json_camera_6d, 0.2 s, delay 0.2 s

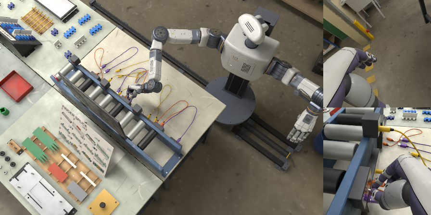R -202 -60 1927, -42 68 61, -67 -68 30, 0, tips 15 44 122, 16 56 125, 6 44 71, -10 41 63, -21 39 57. L 653 104 1515, 3 38 92, 52 -80 31, 96, tips 15 12 123, 21 -106 124, 4 -106 125, -13 -107 122, -28 -104 102. Base. Camera 1880, -3 -38 -93
{"right": {"position": [-0.202, -0.060, 1.927], "rotation": [-0.619, 0.279, -0.734, -0.665, -0.683, 0.302], "gripper": 0.000, "thumb": [0.015, 0.044, 0.122], "index": [0.016, 0.056, 0.125], "middle": [0.006, 0.044, 0.071], "ring": [-0.010, 0.041, 0.063], "little": [-0.021, 0.039, 0.057]}, "left": {"position": [0.653, 0.104, 1.515], "rotation": [-0.853, -0.472, 0.223, 0.521, -0.796, 0.308], "gripper": 0.096, "thumb": [0.015, 0.012, 0.123], "index": [0.021, -0.106, 0.124], "middle": [0.004, -0.106, 0.125], "ring": [-0.013, -0.107, 0.122], "little": [-0.028, -0.104, 0.102]}, "base": [0.000, 0.000, 0.000]}

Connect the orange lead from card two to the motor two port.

{"right": {"position": [-0.204, -0.054, 1.930], "rotation": [-0.620, 0.283, -0.732, -0.668, -0.680, 0.303], "gripper": 0.000, "thumb": [0.016, 0.044, 0.123], "index": [0.017, 0.052, 0.124], "middle": [0.006, 0.044, 0.072], "ring": [-0.010, 0.041, 0.063], "little": [-0.021, 0.039, 0.057]}, "left": {"position": [0.651, 0.106, 1.515], "rotation": [-0.853, -0.472, 0.223, 0.521, -0.797, 0.307], "gripper": 0.096, "thumb": [0.015, 0.012, 0.123], "index": [0.021, -0.106, 0.124], "middle": [0.004, -0.106, 0.125], "ring": [-0.013, -0.107, 0.122], "little": [-0.028, -0.104, 0.102]}, "base": [0.000, 0.000, 0.000]}
